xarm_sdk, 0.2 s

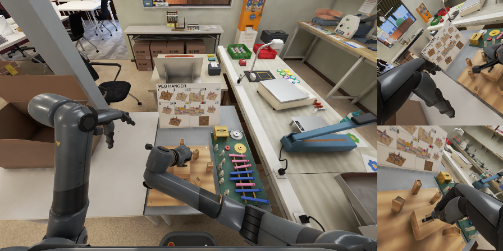R 454 36 142, 6 2 -100, 68 -73 3, 0, tips 17 38 124, 24 51 125, 6 54 125, -13 41 61. L 459 254 342, -1 1 -100, -94 34 1, 96, tips 17 13 122, 29 -106 123, 6 -107 125, -18 -107 121. Base. Head 0 49. Camera 128 0 759, 66 0 -75, 0 -100 0
right.set_servo_cartesian([454.4, 35.9, 141.8, 178.4, -3.5, 43.1])
right.set_gripper_position(0)
right.move_thumb(16.7, 38.5, 123.6)
right.move_index(23.8, 51.0, 124.8)
right.move_middle(5.6, 54.3, 124.6)
right.move_ring(-13.3, 41.4, 61.0)
left.set_servo_cartesian([459.3, 253.8, 342.2, 179.3, 0.1, -109.6])
left.set_gripper_position(850)
left.move_thumb(16.9, 12.6, 122.0)
left.move_index(29.1, -106.0, 123.5)
left.move_middle(5.6, -106.9, 124.6)
left.move_ring(-18.0, -107.0, 121.0)
base.move(0.0, 0.0, 0.0)
head.move(-0.1, 48.6)

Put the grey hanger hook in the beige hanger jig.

right.set_servo_cartesian([454.5, 36.3, 126.7, 178.5, -3.6, 43.1])
right.move_thumb(16.8, 43.0, 122.4)
right.move_index(23.8, 49.9, 124.4)
right.move_middle(5.6, 50.5, 122.8)
right.move_ring(-13.2, 41.6, 60.8)
left.set_servo_cartesian([459.4, 253.5, 342.3, 179.3, 0.1, -109.6])
base.move(0.1, 0.0, 0.0)
